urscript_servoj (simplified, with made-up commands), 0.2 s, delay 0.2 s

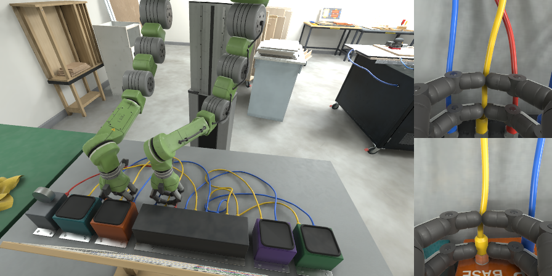R joints -16 44 4 33 151 97 60, 618 -47 33, 0 0 -100, -28 96 0, 0, tips 19 -8 130, 18 7 131, -18 11 130, -18 -14 130. L joints -11 22 4 72 139 120 77, 543 106 35, 0 0 -100, -29 96 0, 0, tips 18 9 132, 18 -6 132, -18 -7 131, -18 9 131. Torso joints 810. Base. Camera 883 398 662, -73 -31 -61, -41 91 3
right: servoj([-0.2749, 0.7718, 0.0650, 0.5679, 2.6284, 1.6874, 1.0486])
right: rq_move(255)
right: set_thumb([0.019, -0.008, 0.130])
right: set_index([0.018, 0.007, 0.131])
right: set_middle([-0.018, 0.011, 0.130])
right: set_ring([-0.018, -0.014, 0.130])
left: servoj([-0.1939, 0.3798, 0.0637, 1.2529, 2.4221, 2.0999, 1.3386])
left: rq_move(255)
left: set_thumb([0.018, 0.009, 0.132])
left: set_index([0.018, -0.006, 0.132])
left: set_middle([-0.018, -0.007, 0.131])
left: set_ring([-0.018, 0.009, 0.131])
set_torso([0.810])
set_base([0.000, 0.000, 0.0000])

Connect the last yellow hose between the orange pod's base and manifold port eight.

right: servoj([-0.2751, 0.7017, 0.1171, 0.6317, 2.6028, 1.7400, 1.0249])
right: rq_move(205)
right: set_thumb([0.019, -0.020, 0.130])
right: set_index([0.018, 0.020, 0.131])
right: set_middle([-0.018, 0.021, 0.131])
right: set_ring([-0.018, -0.020, 0.131])
left: servoj([-0.2013, 0.3528, 0.0787, 1.2856, 2.4045, 2.1279, 1.3303])
left: rq_move(206)
left: set_thumb([0.018, 0.020, 0.131])
left: set_index([0.018, -0.020, 0.131])
left: set_middle([-0.018, -0.021, 0.130])
left: set_ring([-0.018, 0.021, 0.130])
set_base([0.001, 0.000, 0.0007])
